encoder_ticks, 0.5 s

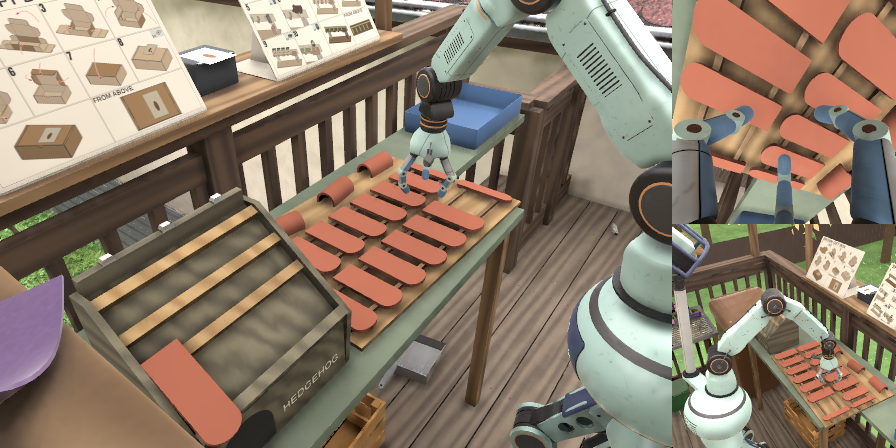R joints 35 36 98 11 37 -26, 427 -304 99, 7 -1 -100, 95 -30 7, 77, tips 0 -47 146, 41 24 146, -40 24 146. Torso joints 276. Base. Camera 166 743 728, 36 -74 -57, -91 -40 -4
2448,2457,3163,2172,2466,1753,77,0,-47,146,41,24,146,-40,24,146,276,0,0,2048

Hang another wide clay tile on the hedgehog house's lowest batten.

2523,2615,2898,2133,2611,1726,78,0,-47,146,40,23,146,-40,24,146,276,0,0,2048
